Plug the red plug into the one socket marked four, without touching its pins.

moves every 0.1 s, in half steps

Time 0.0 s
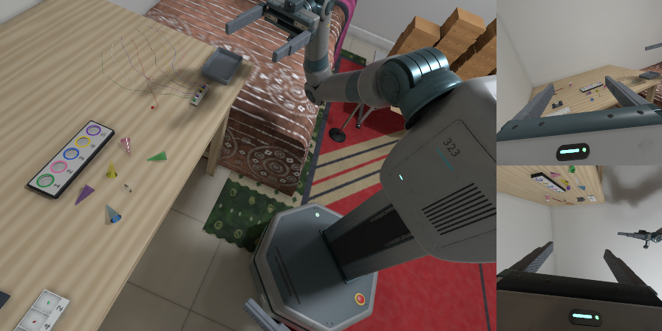C557 R521594388434507426573488433128e605665445 L508592247426507566567503574128e619645179

R503500499 L503502499
R497504498503500499500 L502502504
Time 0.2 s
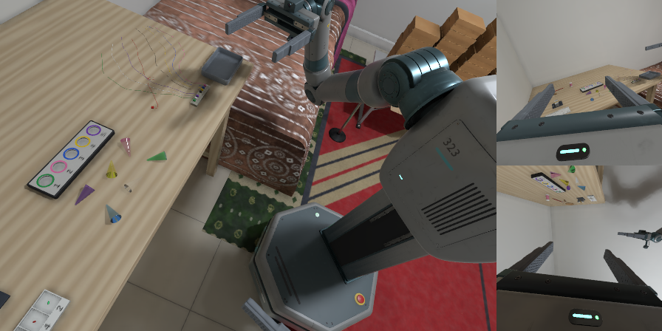C557 R521594388434507426573488433128e605665446 L508593247426507566567503574128e618645179

R489512495506498499500 L504506512500502500494
R471524489511498498500 L502514530498502499500
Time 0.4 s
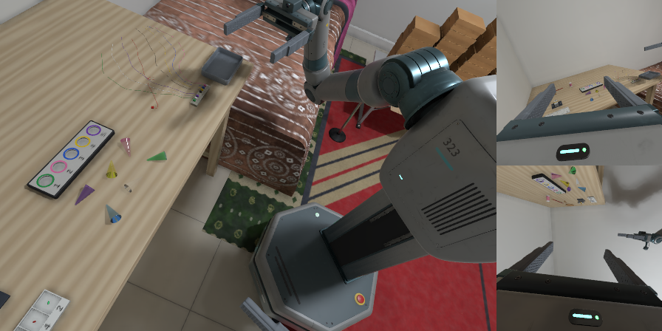C557 R520595388434508425574488433128e605665446 L508593248426507567567503574122e618645179

R453538485517496496500 L502522549498504499494
R431554478524494496500 L501530569497504498500
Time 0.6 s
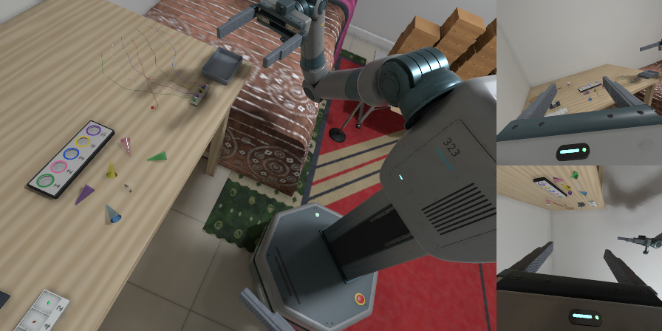C557 R516598386435513425574491434128e603663447 L508595253427508567568504573116e617646180

R413566473530492493500 L503536585498506496495
R403576470533492493500 L503542596496508495500
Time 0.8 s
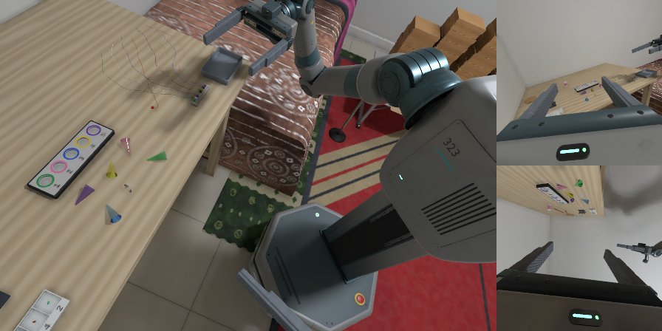C557 R508604384438521425576495435128e599661449 L508598260428510568569504572111e615648182

R397580468536492492500 L504544602496508495494
R397582468537492490500 L503544604496508495500
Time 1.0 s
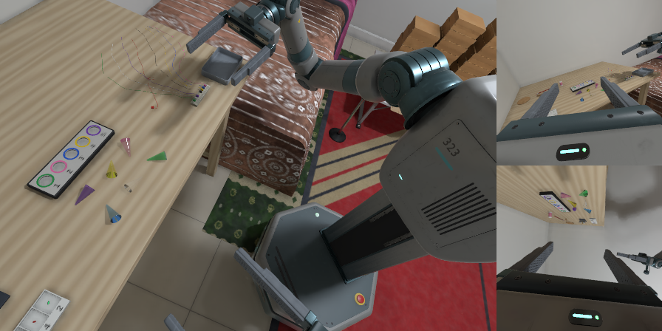C557 R499611381440529425578499437128e594656452 L508601269430512570571503571105e612650186

R396582470537492490500 L504544606496508495494
R396582470537492490500 L503544604496508495500
